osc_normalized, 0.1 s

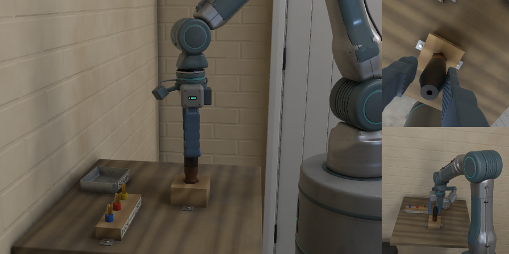R 356 294 121, -1 0 -100, 50 -87 -1, 41. Camera -118 1258 449, 43 -87 -25, -90 -44 0

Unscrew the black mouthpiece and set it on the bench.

[-0.006, -0.015, 0.000, -0.001, -0.001, -0.195, 0.10]
